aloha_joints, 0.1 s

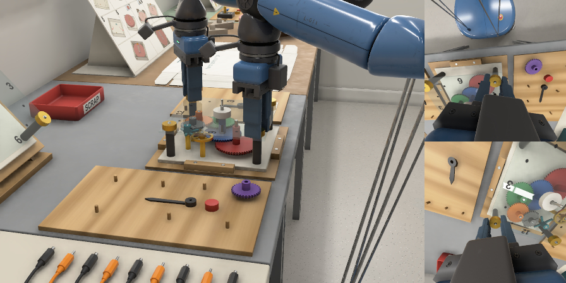R joints -18 11 89 0 -100 168, 486 -81 83, 0 0 -100, -51 86 0, 24. L joints -29 -12 114 0 -103 -168, 327 79 82, 0 0 -100, 28 96 0, 25. Torso joints 831. Base. Camera 205 939 440, 21 -89 -40, -97 -22 -1
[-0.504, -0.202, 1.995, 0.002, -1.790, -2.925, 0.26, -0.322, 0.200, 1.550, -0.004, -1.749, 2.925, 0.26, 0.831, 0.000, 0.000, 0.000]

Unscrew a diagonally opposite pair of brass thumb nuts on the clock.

[-0.504, -0.202, 1.993, 0.001, -1.789, -2.724, 0.00, -0.322, 0.200, 1.548, -0.003, -1.748, 2.724, 0.00, 0.831, 0.000, 0.000, 0.000]
